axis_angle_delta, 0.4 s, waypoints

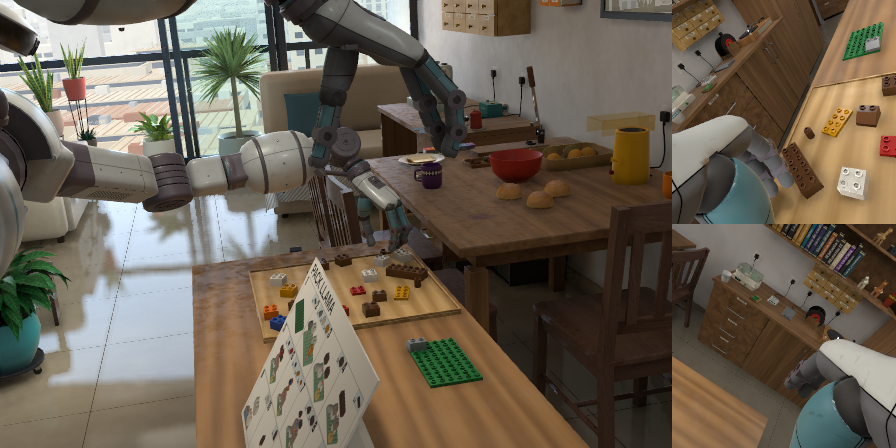R 600 -348 509, 0 0 -100, 100 0 0, 119, tips 21 -14 152, 30 130 154, 6 130 155. L 820 552 78, 0 -1 -100, -67 74 -1, 46, tips 22 -25 153, 33 -91 155, 9 -91 155. Base. Camera 391 -1149 684, 17 94 -30, 98 -21 -7

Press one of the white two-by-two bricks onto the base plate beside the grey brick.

right position: 0.0 0.0 0.0; thumb: 0.0 0.0 0.0
left position: 0.3 2.6 -1.5; rotation: 0.31 0.08 -0.95 1.6; gripper: 4.5; thumb: 0.0 -0.1 0.0; index: 0.0 0.0 0.0; middle: 0.0 0.0 0.0
base: 0.0 0.0 0.0
